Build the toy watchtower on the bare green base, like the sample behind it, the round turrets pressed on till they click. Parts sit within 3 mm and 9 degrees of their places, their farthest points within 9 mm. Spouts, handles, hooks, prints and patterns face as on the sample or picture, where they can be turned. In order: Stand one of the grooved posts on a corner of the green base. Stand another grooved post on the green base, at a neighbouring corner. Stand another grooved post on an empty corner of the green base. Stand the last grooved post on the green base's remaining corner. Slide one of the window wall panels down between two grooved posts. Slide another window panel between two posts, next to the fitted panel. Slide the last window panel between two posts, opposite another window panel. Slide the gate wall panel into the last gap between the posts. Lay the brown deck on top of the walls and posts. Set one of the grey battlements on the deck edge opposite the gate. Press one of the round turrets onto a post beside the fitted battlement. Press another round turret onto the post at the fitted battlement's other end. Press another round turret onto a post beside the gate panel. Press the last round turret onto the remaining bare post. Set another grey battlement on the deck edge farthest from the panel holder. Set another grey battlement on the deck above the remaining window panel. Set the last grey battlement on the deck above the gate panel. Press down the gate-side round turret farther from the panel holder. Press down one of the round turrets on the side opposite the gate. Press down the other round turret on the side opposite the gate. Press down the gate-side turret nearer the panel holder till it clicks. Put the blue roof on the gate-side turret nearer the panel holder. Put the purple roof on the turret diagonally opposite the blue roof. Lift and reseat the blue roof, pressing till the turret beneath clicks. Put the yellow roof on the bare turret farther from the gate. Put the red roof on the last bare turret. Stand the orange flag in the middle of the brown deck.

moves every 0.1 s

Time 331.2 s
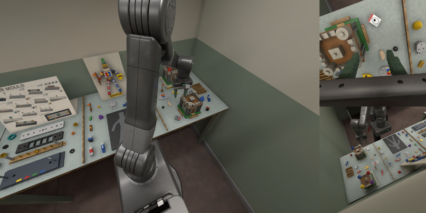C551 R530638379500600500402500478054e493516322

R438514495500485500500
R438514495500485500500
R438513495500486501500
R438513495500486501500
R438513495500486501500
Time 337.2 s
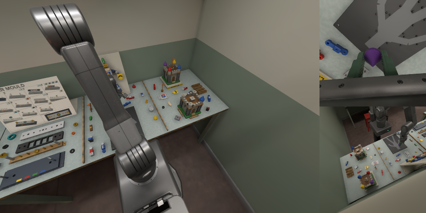C551 R430663376499600500476499403032e440526329

R560487509501502499500
R560487509501502499500
R560488509500503500500
R560488509
R560487510500502499500
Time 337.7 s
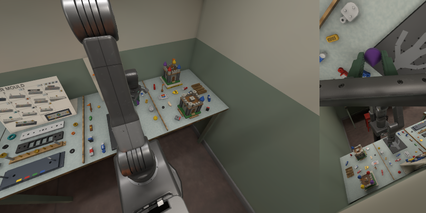C551 R462656381499600500472500404032e460520330

R560487510500502499500
R559488510500502499500
R559488509500502499500
R560487510501502499500
R560487510501502499500
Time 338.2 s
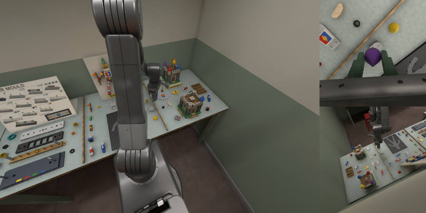C551 R495649386499600500468500405032e476519330

R560487510500502499500
R559488510500502499500
R559488510500502499500
R559487509500502499500
R557488509500502499500
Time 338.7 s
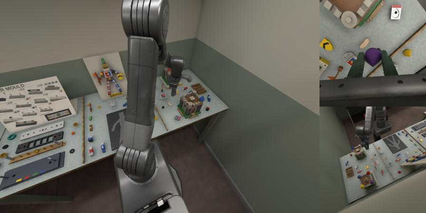C551 R527643392499600500464500407032e492521332

R550490508500502499500
R541493506500502499500
R527501504
R514508502
R505506501
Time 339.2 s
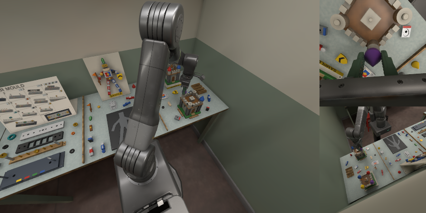C551 R544643395500600500462500407032e501525336

hold
hold
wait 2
R499500498
R498499498
R498499498
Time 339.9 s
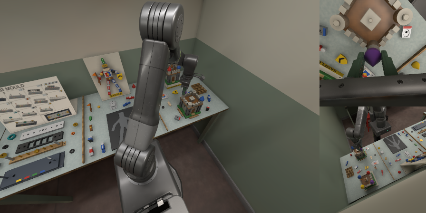C551 R543643395500600500462500407032e501526336

hold
hold
R500504499
R500509498
R500510498
R500508499
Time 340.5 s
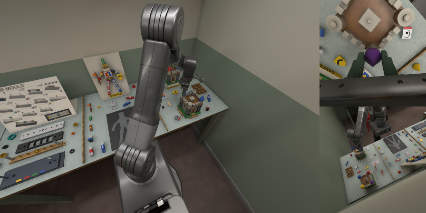C551 R543646394500600500462500407032e502527338

R499507500
R499507499
hold
hold
R499499499
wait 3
R499499499500500500515
hold
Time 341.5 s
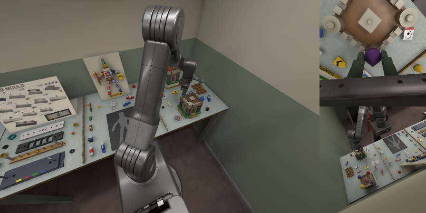C551 R543648394500600500462500407032e502528339

hold
hold
hold
hold
R500499499
R500494499
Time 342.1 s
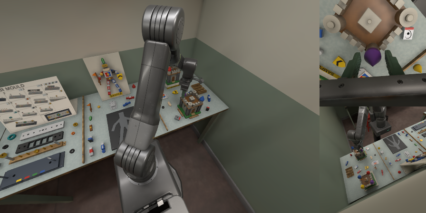C551 R543648394500600500462500407047e502528339

R500486499
R500474499500501500500
R501465499500502500500
R506468496500511500500
R514478492500522500506
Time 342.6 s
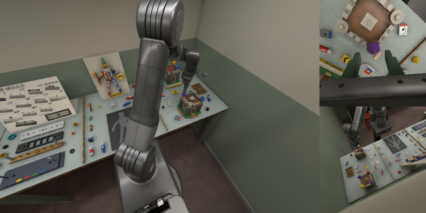C551 R546634394500600500451500413047e501523333

R519489491500528501500
R519497491500530501500
R519501491500531500500
R519501491500531499500
R520501490500531499500
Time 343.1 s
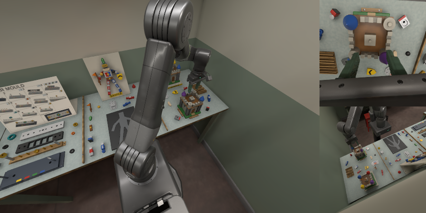C551 R557633389500600500411500454053e505523331

R520501490500531500500
R519501491500530500500
R519501491500530500500
R520501491500531500500
R520501490500531500500
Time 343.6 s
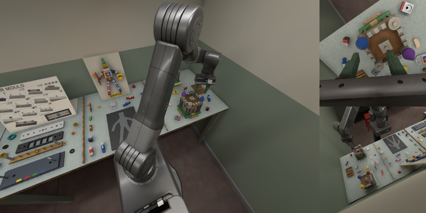C551 R568634384499600500401499512053e511525330

R517501492500527500500
R513500493500522500500
R507500495500513499500
hold
R499499500
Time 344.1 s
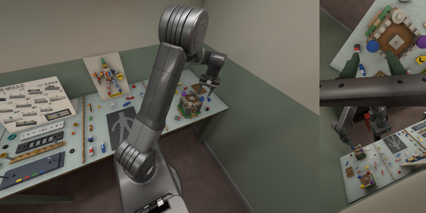C551 R573634382500600500408500538053e514526330

R499499500500500500500
hold
R500500499
R500506499
R499514499
R499522500
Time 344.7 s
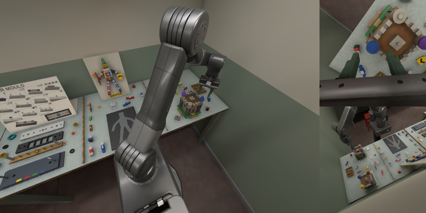C551 R573638382500600500408500538053e515527331

R499527500
R499524500
R499516499
R499508499
hold
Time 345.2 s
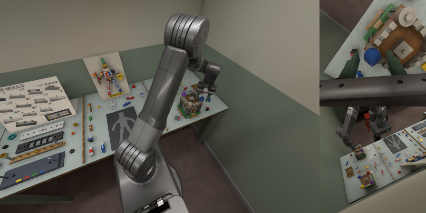C551 R573648382500600500408500538053e518531335

hold
R500499499500500500468
hold
hold
hold
hold
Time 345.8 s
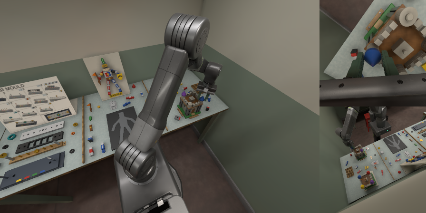C551 R573648382500600500408500538032e518531335

hold
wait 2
R499491499
R501482500
R510477503
R521479508
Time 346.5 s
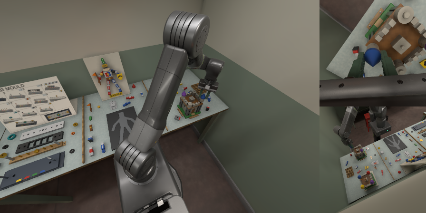C551 R575642383500600500408500538031e518530333

R534499513
R545520517
R549530519
R549531519
R547532518
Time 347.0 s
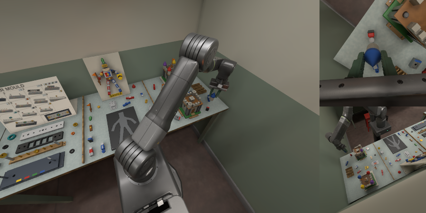C551 R599651392499600499408500538031e534548343

R545536517
R538542514
R529547511
R516545506
R505539502
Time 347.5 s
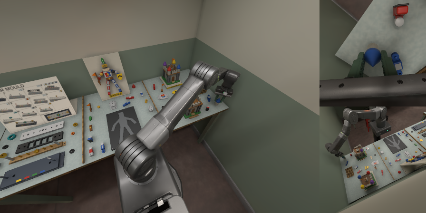C551 R617675399499600499408500538031e547577351

R500528500
R499526499
R499530499
R498532499
hold
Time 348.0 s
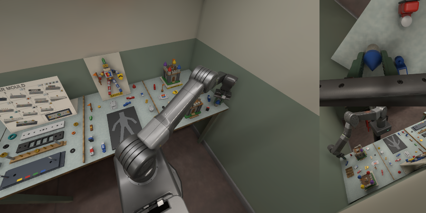C551 R619680401501600501407500538033e550582354

hold
R498521498
hold
R498520498
R498516498
R498511498
R498505498
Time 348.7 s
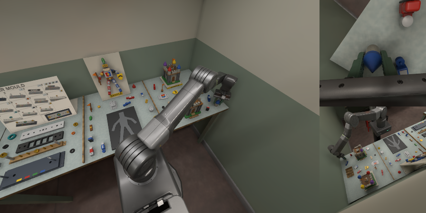C551 R618680401500600501407500538031e549582353

R498499498
R498494498
R498490498
R498490499
hold
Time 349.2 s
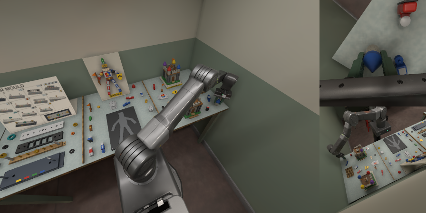C551 R617678400500600500408500538031e548579352

hold
hold
R499491499
R498482499
R494472497
R487466494
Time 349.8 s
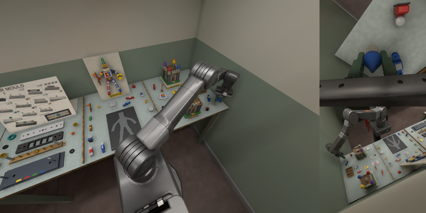C551 R616671399500600500408500538031e546574351

R472466488
R458470484
R451471481501500500500
R451472480
R452472480500500500500
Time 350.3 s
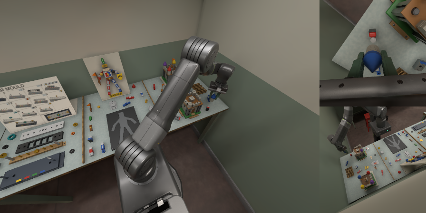C551 R595654391501600501408500538031e532546342

R453474481
R458477483500500500500
R465483486
R476494491500500500500
R486504494
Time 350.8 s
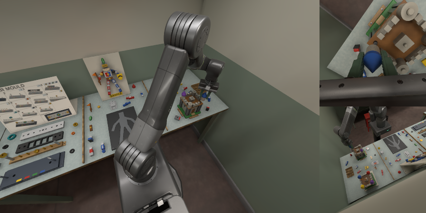C551 R575644383502600502408501538031e518530334

R494505497
hold
hold
R499505500
R500511500
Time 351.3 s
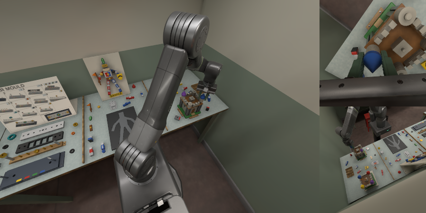C551 R573648383501600501408501538031e518530334

R500512500
R500509500500500500500
R499508499
R499508499
R499507499
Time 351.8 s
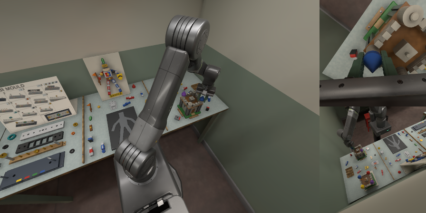C551 R574652383501600501408501538031e519533337

R499509499
R499512499
R499515499
hold
hold
R499508499
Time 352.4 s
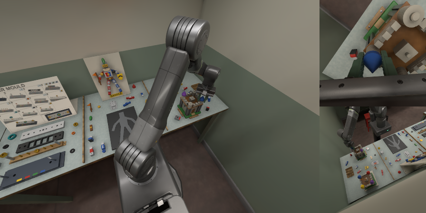C551 R574653383502600502408501538031e520533338

R499503499499500501516
R499502499
hold
hold
hold
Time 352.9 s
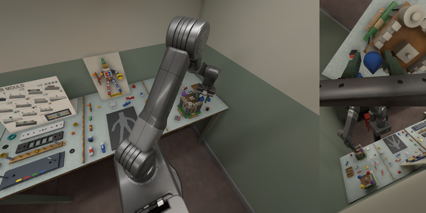C551 R574653383501600501408501538047e520533337

hold
R499497499
R499490499
R499481499
R499470499
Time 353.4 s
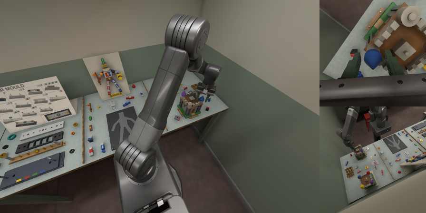C551 R573649382501600501408500538047e518531335

R497462500
R487461501
R473466503
R456480505
R443493507
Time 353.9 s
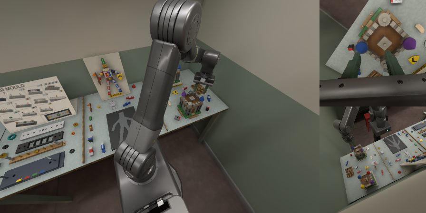C551 R562632384501600501408501538047e507522328

R438498507
R438499507
R438499507
R437499508
R437498508
